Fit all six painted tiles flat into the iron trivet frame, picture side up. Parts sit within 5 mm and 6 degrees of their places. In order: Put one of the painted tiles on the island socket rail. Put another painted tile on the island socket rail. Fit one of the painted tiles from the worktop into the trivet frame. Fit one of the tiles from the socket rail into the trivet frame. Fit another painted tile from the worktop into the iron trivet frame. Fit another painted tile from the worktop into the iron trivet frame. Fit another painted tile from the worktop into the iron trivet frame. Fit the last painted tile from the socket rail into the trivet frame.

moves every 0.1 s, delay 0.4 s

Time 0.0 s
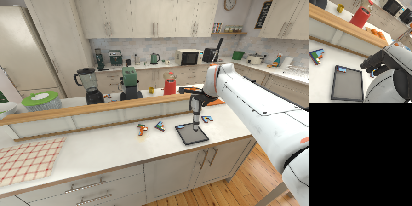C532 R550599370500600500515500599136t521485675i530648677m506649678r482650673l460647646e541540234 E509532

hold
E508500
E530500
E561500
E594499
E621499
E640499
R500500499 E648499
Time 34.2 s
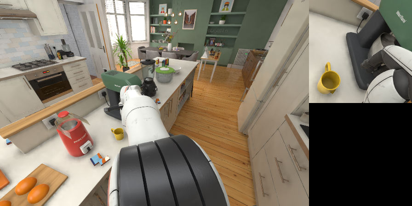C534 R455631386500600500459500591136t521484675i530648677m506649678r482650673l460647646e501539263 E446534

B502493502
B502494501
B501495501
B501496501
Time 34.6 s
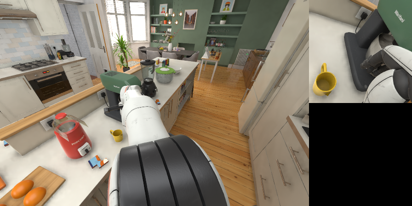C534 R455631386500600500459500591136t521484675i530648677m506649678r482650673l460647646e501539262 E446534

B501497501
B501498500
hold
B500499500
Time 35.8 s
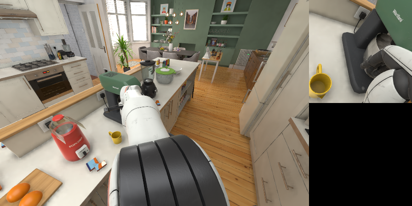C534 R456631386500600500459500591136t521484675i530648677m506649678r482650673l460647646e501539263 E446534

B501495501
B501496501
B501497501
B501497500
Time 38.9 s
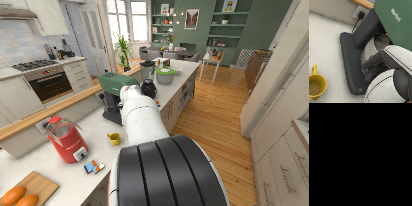C534 R456631386500600500459500591116t521485675i525648677m505596663r483607668l462621654e501539262 E446534

Rr501501498l501501496
Rl501500497
Rl501501498
hold
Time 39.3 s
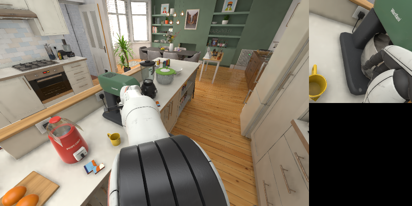C534 R456631386500600500459500591099t521484675i522648676m509562611r485556596l469554589e501539262 E446534

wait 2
R496500491500504501500t500505501i500487502
R492501482500508501500t500511501i500482502
R488502473500511501500t500512501i500483501
R486503469500513502500t500513500i500487500
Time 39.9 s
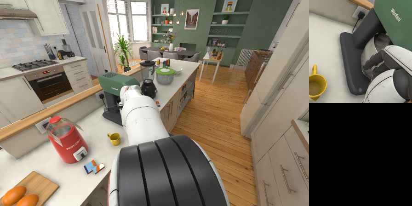C534 R455631386500600500459500591100t521484675i522648676m509562606r486557594l470556585e501539263 E446534

R485504466500515503500t500512500i500487500
R485504465499515503500t500513500i500487500
R484503465499515502500t500513500i500489500
R482503463498516502500t500512500i500495500
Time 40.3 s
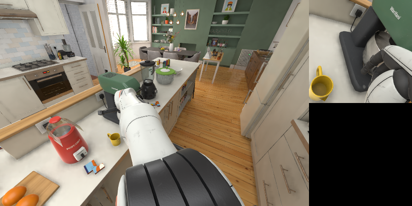C534 R452632379498600500469500595081t522495677i522631678m509562606r486557594l470556585e505540257 E446534

R481504461498518503500t500510500i500497500
R482505461498518503500t500504500i500493500m500500499r500500499l500500499
R482505460498517503500t500499500i500499500m500499500l500499500
R481505459498517502500t500501500i500499500
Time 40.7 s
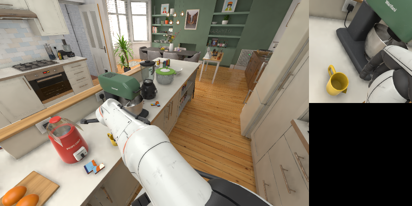C534 R446634364494600501491498600057t522510677i522615678m509562605r486557594l470556585e516544250 E446534

R481506459498517502500t500502500i500503500m500500501
R480506459499517502500
R481505459499517502500l500501500
R481505458498518502500
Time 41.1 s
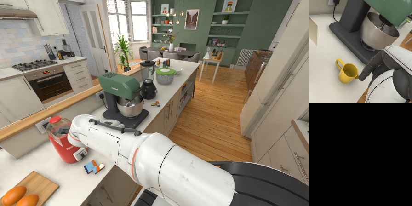C534 R438635348490599504518498598046t522518677i522609678m509562605r486557593l470556584e527545257 E446534

R481506458498518502500
R482506459498517502500r500500501
R482506459498516502500
R482505460499516502500
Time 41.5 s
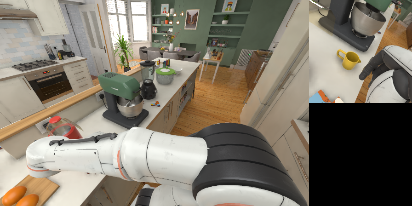C534 R429636330487599510543497590046t522520677i522612678m509562606r486557593l470555585e524542271 E446534

R484505465499515501500
R489504473498511501500
R494502483497507501500
R498501493
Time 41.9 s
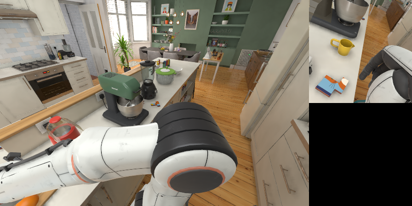C534 R422638313486598515565498576046t522520677i522612678m509562606r486557594l469556585e509538277 E446534

hold
hold
hold
hold
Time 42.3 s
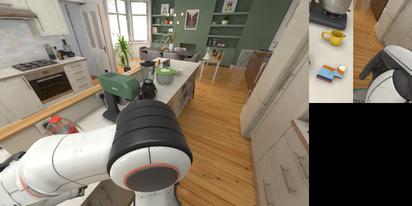C534 R416640302487598518577498564046t522520677i522612678m509562606r486557594l469556585e497538277 E446534

hold
hold
hold
E507502
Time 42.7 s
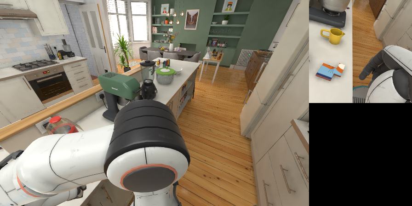C534 R416640301487598516577500563046t522520677i522612678m509562606r486557594l469556585e496538277 E446534

E530506
E562512
E593517
E611520
E610520
E589516
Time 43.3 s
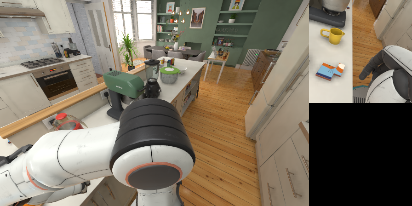C535 R421640306488598517581500558046t522520677i522612678m509562606r486557594l469556585e500537277 E449535

R501499500 E554510
hold
hold
hold
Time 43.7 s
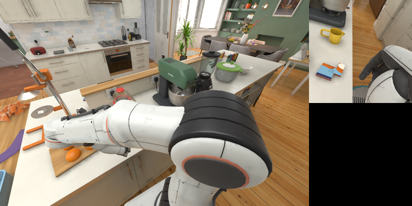C540 R463638333497598520599500517046t522520677i522612678m509562606r486557594l469556585e521536272 E475540

hold
hold
hold
R501499500
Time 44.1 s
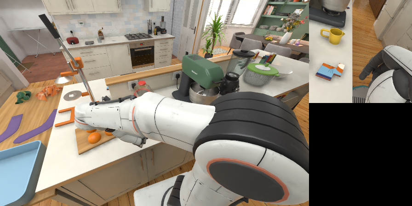C541 R477637337500598520600500504046t522520677i522612678m509562606r486557594l469556585e527535269 E483541

R501495500e500495500
R501487500e500487500
R501479500e500481500
R501474500e501479499
R501474500e501479499
R501478500e500480500
R501480500e499480500
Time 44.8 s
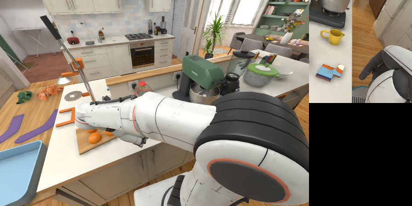C541 R477637337500598520600500504046t522520677i522612678m509562606r486557594l469556585e527535269 E483541

R501481500e499480501
R501481500e499479501
R501485500e497479502
Re497487501
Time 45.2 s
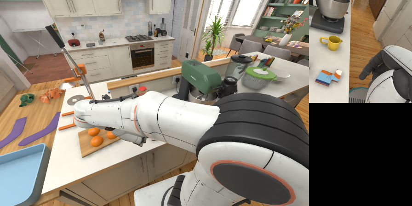C541 R477635337499598520600500504046t522520677i522612678m509562606r486557594l469556585e528535269 E483541

hold
hold
hold
hold
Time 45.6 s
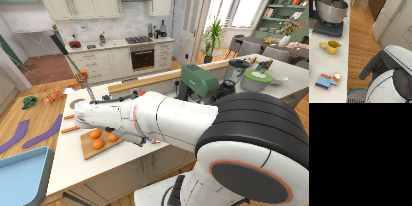C541 R477637337500598520600500504046t522520677i522612678m509562606r486557594l469556585e527535269 E483541

hold
B503493503
B507480507
R503499502 B513466512
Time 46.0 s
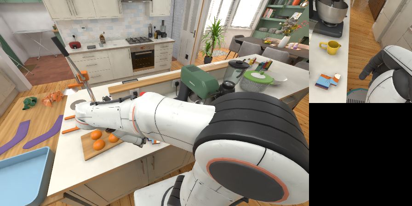C541 R477637337500598520600500504046t522520677i522612678m509562606r486557594l469556585e527535269 E483541

B517455517
B519450519
R500500500500500500500 B520448520
B519453518
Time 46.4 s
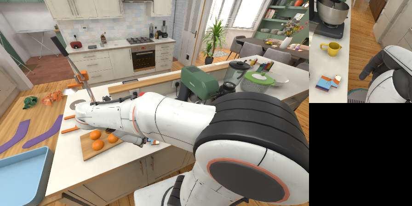C541 R478637337500598521600499504046t522520677i522612678m509562606r486557594l469556585e526535269 E483541

B515461515
B510473511
B505487505
hold
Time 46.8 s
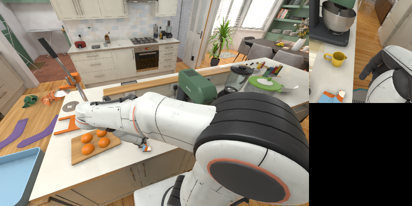C541 R477637337500598521600500504046t522520677i522612678m509562606r486557594l469556585e524535267 E483541

hold
hold
hold
hold
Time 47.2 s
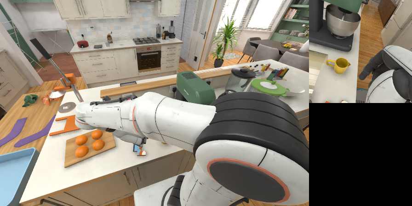C541 R477637337499598520600500504046t522520677i522612678m509562606r486557594l469556585e526535269 E483541

hold
hold
R499509502
R498519504
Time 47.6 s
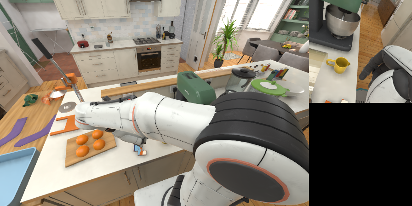C541 R477637337500598521600499504046t522520677i522612678m509562606r486557594l469556585e527535269 E483541

R496530506
R494536507
R494540508
R494542508500499501500
R494538508
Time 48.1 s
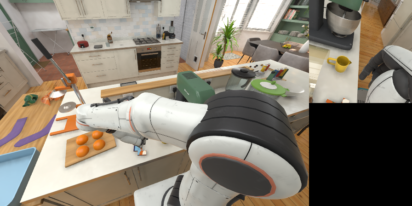C541 R477641338500598521600499504046t522520677i522612678m509562606r486557594l469556585e524535271 E483541

R495533506
R497526504
R499519502
R501509500
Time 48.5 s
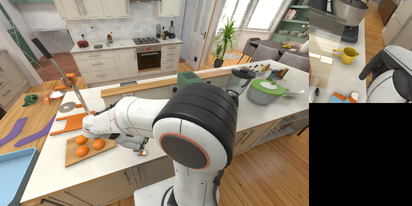C541 R474659341500598521600499504046t522520677i522612678m509562606r486557594l469556585e513537278 E483541

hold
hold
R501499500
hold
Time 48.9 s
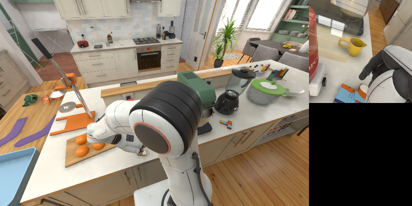C541 R472671343500598521600499504046t522520677i522612678m509562606r486557594l469556585e504540283 E483541

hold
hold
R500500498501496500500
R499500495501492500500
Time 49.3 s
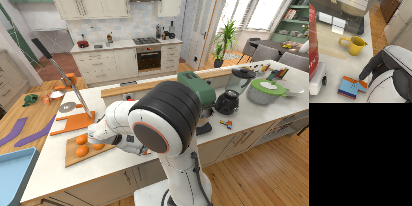C541 R472672343499598521600500504046t522520677i522612678m509562606r486557594l469556585e504540283 E483541

R499499491502488500500
R498499490502485501500
R498499489502483501500
R498499490502484501500
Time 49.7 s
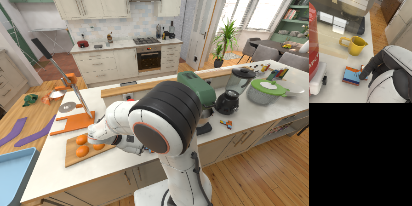C541 R472672343499598521600500507046t522520677i522612678m509562606r486557594l469556585e504539283 E483541

R498499492502488501500
R499499495501492500500
R500499498500496500500
R501500499
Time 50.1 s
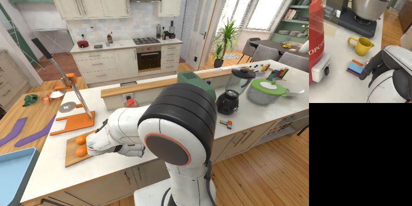C541 R470672339494597523596500528046t522520677i522612678m509562606r486557594l469556585e509537278 E483541

hold
R501499500500500500500
B500499500
B500490500
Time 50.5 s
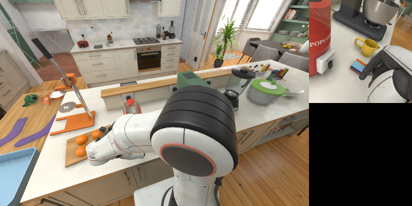C541 R469672336490597524591500541046t522520677i522612678m509562606r486557594l469556585e513536275 E483541

B500475501
B499461502
B499457502
B500462502
B500477501
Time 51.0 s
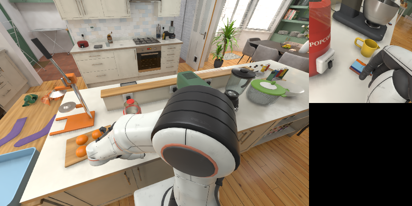C541 R470672336490597524591499541046t522520677i522612678m509562606r486557594l469556585e514536275 E483541

hold
hold
hold
hold
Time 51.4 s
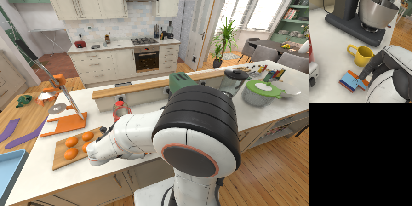C541 R469671336490597523591500541046t522520677i522612678m509562606r486557594l469556585e513536275 E483541

hold
hold
R501500500
hold
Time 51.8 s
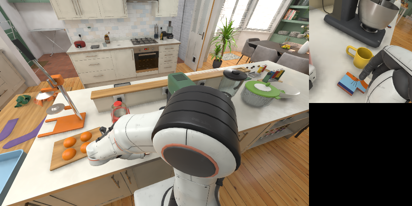C541 R469672336490597523591500541046t522520677i522612678m509562606r486557594l469556585e514536275 E483541

hold
R508505505500501500500
R515511510500502500500
R518513512
R515510511501501500500
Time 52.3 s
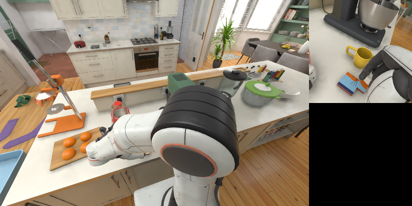C541 R469672336490597523591500541046t522520677i522612678m509562606r486557594l469556585e513536275 E483541

R509505506501501500500
hold
hold
R501500500
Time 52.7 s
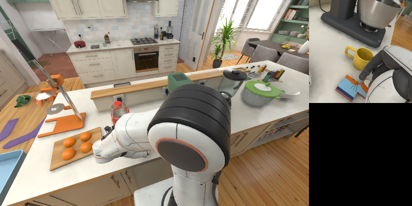C541 R474676340490597523592500539046t522520677i522612678m509562606r486557594l469556585e512537276 E483541

hold
R501505500
R501513500499500500500
R501518500
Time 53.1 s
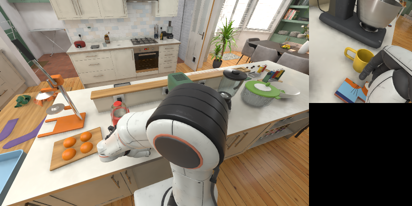C541 R476677341490597524592500538046t522520677i522612678m509562606r486557594l469556585e512537277 E483541

R501516500
R501509500
R501508500500501499500t499500500i499500500
hold
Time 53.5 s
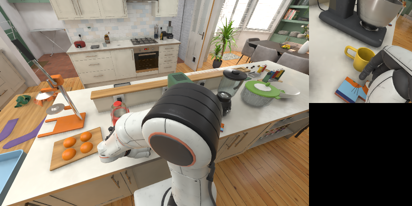C541 R476680341491597524592500538046t522520677i522612678m509562606r486557594l469556585e509538279 E483541

hold
Rt499499501
R503505500t499505501i499496501
R505501501
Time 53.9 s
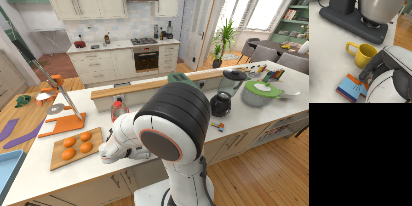C541 R475683341490597524592500538045t522521676i522612678m509562606r486557594l469556585e506538280 E483541

R505499501t500505500i500495500
R504499500500500499500t500506500i500494500
Rt500506500i500494500
R501500500i500494500
R501501500t500499500i500494500
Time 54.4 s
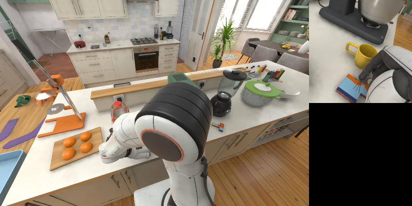C541 R476682341490597523592500538043t521522677i522610679m509562606r486557594l469556585e507538280 E483541

R501502500t500501499i500498499
R501503500t500511498i500490498m500500498r500500498l501500498
R501504500t501521496i502482496m500499495r500500496l501500496
Rt501528494i503475494r500500496
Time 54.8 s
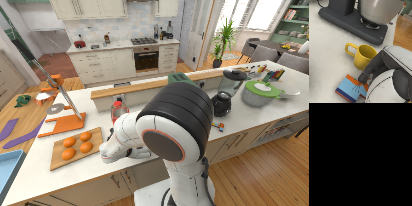C541 R477682341491597523592500538034t522528677i522604679m509562606r486557594l469556585e508538280 E483541

R502504501m500500495r500500496l501501496
Rm500500495r499500496l501501496
Rr499500496
Rm500500496r500501496l500501497
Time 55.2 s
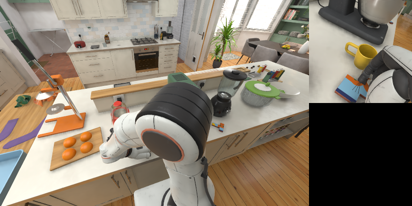C541 R477683341490597523592500538031t522529676i522600678m509561603r486557591l470556582e507538280 E483541

Rm500500496r500501496l500501497
hold
Rm500500496r500501496l500501497
hold
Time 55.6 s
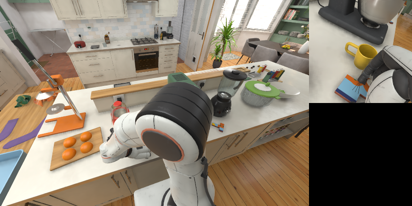C541 R477683342490597523592500538030t522529676i522600678m509561597r486557586l470557578e507538280 E483541

R502500500m500501497r499501497l500501498
R502494500m500502498r499502498
R501482500
R500470499
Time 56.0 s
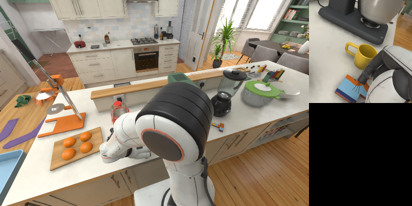C541 R477683342490597523592500538030t522529676i522600678m509561592r486558582l469558574e507538280 E483541

R500462498
R500459498
R502458502
R507460507t504526494m500501499r500502499
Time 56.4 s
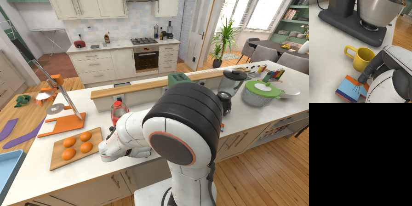C541 R477677341491597523592500538031t520530676i522600678m509563590r486560580l469559573e510537278 E483541

R511466511500495500500
R512474513500488500500
R514480516501484499500
R517481518501482499500
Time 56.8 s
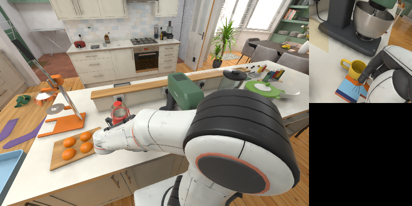C541 R477660342491597523592500538031t520530676i522600678m509563589r486560580l469559573e524535271 E483541

R518482521501481500500
R519484524501481500500
R518486526501482500500
R515487526502482500500
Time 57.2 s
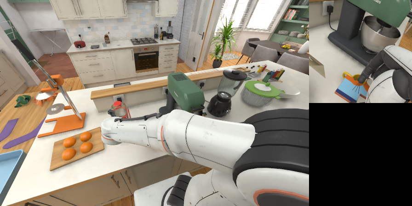C541 R482649348487597520584500555031t521530676i522600678m509564589r486561579l469559572e537536262 E483541

R511486529502482500500
R508485534501482500500
R504485540501481500500
R499486544502481500500
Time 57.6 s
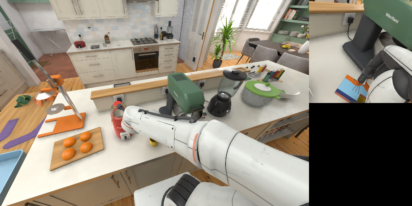C541 R489643358481597515565501576031t521530676i522600678m509564589r486561579l469559572e545539249 E483541

R495487546502482501500
R492488545502484501500
R491488545502484501500
R490489543502484501500
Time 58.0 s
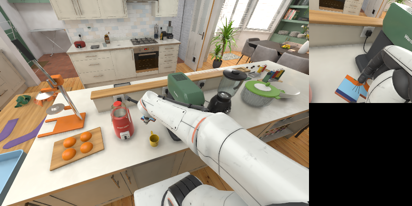C541 R491638373477597508540502592031t521530676i522600678m509564589r486561579l469559572e538539246 E483541

R490489544502484501500
R487490545502483501500
R485491546502483501500
R481492547501485501500
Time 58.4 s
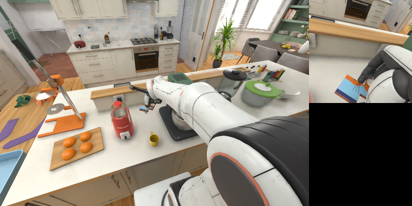C541 R487633391476597502515502599031t521530676i522600678m509564589r486561579l469559572e530535261 E483541

R477493547501489502500
R472496546501492502500
R469499543502495502500
R466500543502496501500
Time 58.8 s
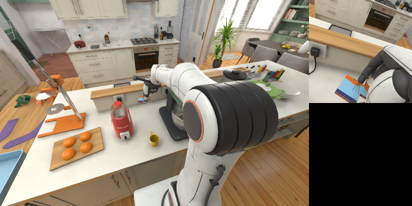C541 R481629410476597496490502599031t521530676i522600678m509564589r486561579l469559572e525536280 E483541

R465500542501497501500t504526494
R465501542501497501500
R465501541502496502500
R468503538502496502500
